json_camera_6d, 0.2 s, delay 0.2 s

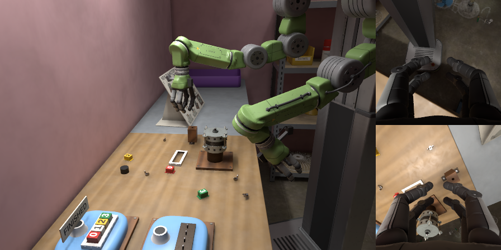R -19 -73 1228, 4 93 37, 64 -31 71, 19, tips 19 -17 146, 18 18 146, -18 18 147, -18 -18 147. L 332 147 926, 62 63 46, 29 35 -89, 32, tips 18 24 147, 18 -24 147, -18 -24 147, -18 24 147. Base. Camera 563, -4 -93 -37
{"right": {"position": [-0.019, -0.073, 1.228], "rotation": [-0.769, -0.212, 0.604, 0.639, -0.307, 0.706], "gripper": 0.019, "thumb": [0.019, -0.017, 0.146], "index": [0.018, 0.018, 0.146], "middle": [-0.018, 0.018, 0.147], "ring": [-0.018, -0.018, 0.147]}, "left": {"position": [0.332, 0.147, 0.926], "rotation": [0.723, -0.690, -0.031, 0.295, 0.349, -0.889], "gripper": 0.032, "thumb": [0.018, 0.024, 0.147], "index": [0.018, -0.024, 0.147], "middle": [-0.018, -0.024, 0.147], "ring": [-0.018, 0.024, 0.147]}, "base": [0.000, 0.000, 0.000]}

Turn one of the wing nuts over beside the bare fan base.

{"right": {"position": [-0.019, -0.073, 1.229], "rotation": [-0.769, -0.212, 0.604, 0.639, -0.307, 0.705], "gripper": 0.019, "thumb": [0.019, -0.018, 0.146], "index": [0.018, 0.019, 0.146], "middle": [-0.018, 0.018, 0.147], "ring": [-0.018, -0.018, 0.147]}, "left": {"position": [0.292, 0.160, 0.912], "rotation": [0.836, -0.416, -0.358, -0.200, 0.376, -0.905], "gripper": 0.032, "thumb": [0.018, 0.024, 0.147], "index": [0.018, -0.024, 0.147], "middle": [-0.018, -0.025, 0.147], "ring": [-0.018, 0.025, 0.147]}, "base": [0.000, 0.000, 0.000]}
